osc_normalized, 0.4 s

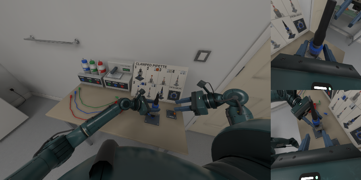R 340 -307 218, 48 59 -65, 78 -63 0, 42. L 413 -228 149, 1 -92 -39, -100 0 -1, 52. Base. Camera 110 -21 598, 71 -18 -68, -25 -97 0

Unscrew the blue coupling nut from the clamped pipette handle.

[0.000, 0.000, 0.000, 0.000, 0.000, 0.000, 0.24, 0.002, -0.003, -0.004, 0.000, 0.000, 0.008, 0.44, 0.000, 0.000, 0.000]
